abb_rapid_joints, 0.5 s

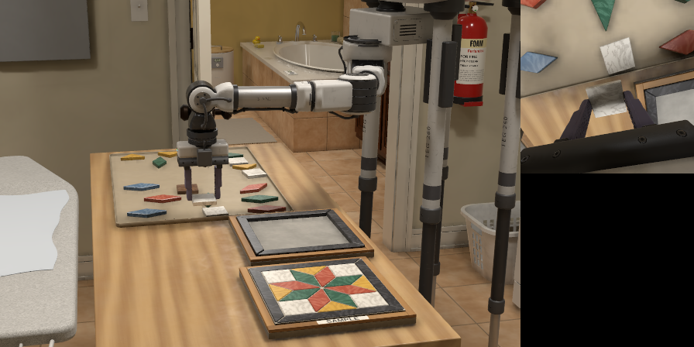R joints -59 94 90 76 86 91 88, 810 218 77, 0 0 -100, -97 25 0, 53. Torso joints 645. Base. Camera 1436 1832 655, -41 -86 -29, -90 43 0
MoveAbsJ [-59.1,93.8,89.6,76.0,86.3,91.2,87.7], vmax, fine, tool0;
g_MoveTo 53.2;
Set_torso [644.7];
Set_base [0.0,0.0,0.0];

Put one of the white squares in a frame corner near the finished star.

MoveAbsJ [-67.1,94.4,89.3,70.3,86.0,92.0,100.8], vmax, fine, tool0;
g_MoveTo 46.4;
